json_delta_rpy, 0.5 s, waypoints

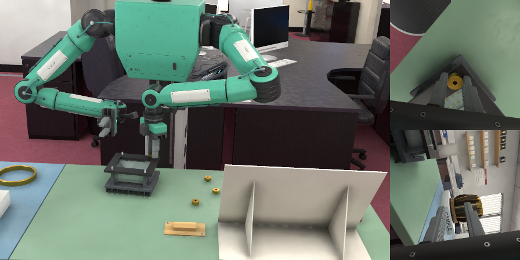R 301 -171 125, 100 0 0, 0 0 100, 30. L 421 49 102, -1 0 -100, 75 66 -1, 23. Base. Camera 2004 375 805, -93 -11 -35, -13 99 4

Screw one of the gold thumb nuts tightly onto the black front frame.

{"right": {"position": {"x": 0.2, "y": 0.5, "z": -0.1}}, "left": {"position": {"x": -0.1, "y": 0.4, "z": -0.6}, "rotation": {"roll": -0.1, "pitch": -0.2, "yaw": -66.3}, "grip": 0.00}, "base": {"forward": 0.3, "left": -0.2, "turn_left": 0.0}}
